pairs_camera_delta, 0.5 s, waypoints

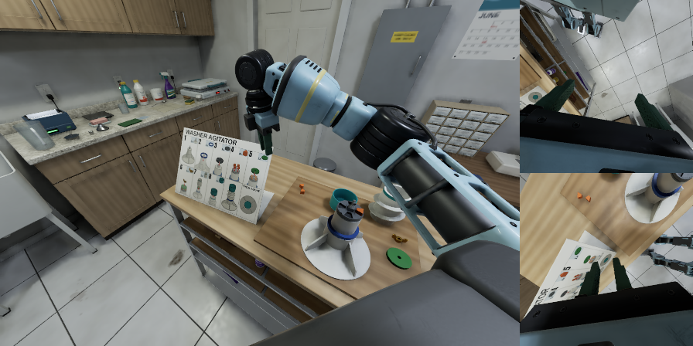R 19 -74 521, 14 75 64, 39 56 -74, 24. L -332 101 97, 0 80 60, -96 18 -23, 110. Base. Head -17 37. Camera 564, 0 -80 -60

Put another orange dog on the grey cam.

R: position x=+16 y=+4 z=+7 rotation rx=+0.1 ry=+7.9 rz=+5.4 | L: position x=+0 y=+0 z=-1 rotation rx=+0.0 ry=-0.1 rz=+0.2 | base forward=+1 left=-1 turn_left=+0.5 | head pan=+0.7 tilt=+0.0
